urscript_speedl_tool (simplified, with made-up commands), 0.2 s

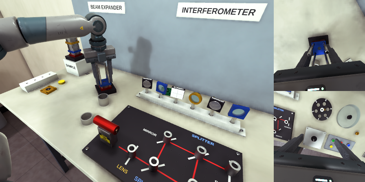R 465 156 52, 0 100 0, 92 0 -39, 128. L -164 337 576, -2 100 5, 90 -1 44, 56. Base. Head 23 35. Camera 396, 0 57 82, 100 0 0

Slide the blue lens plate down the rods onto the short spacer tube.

right: speedl(in_tool([0.000, 0.000, 0.000, 0.00, 0.00, 0.00]), a=5)
right: rq_move(0)
left: speedl(in_tool([0.000, 0.000, 0.002, 0.00, 0.00, 0.00]), a=5)
left: rq_move(114)
set_base([0.000, 0.000, 0.00])
set_head([0.00, 0.00])
